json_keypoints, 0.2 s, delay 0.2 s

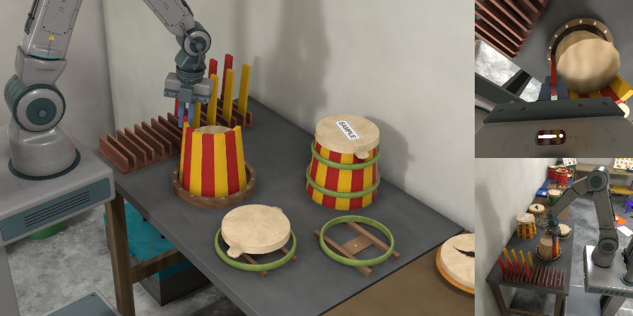R 397 -97 180, -11 4 -99, 68 -73 -11, 10. Camera -479 -1368 1071, 53 65 -54, 78 -63 1
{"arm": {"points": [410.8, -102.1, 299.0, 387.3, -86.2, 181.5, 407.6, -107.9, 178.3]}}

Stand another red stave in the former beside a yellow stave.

{"arm": {"points": [410.1, -102.5, 282.4, 390.2, -90.4, 164.3, 403.8, -104.9, 162.2]}}
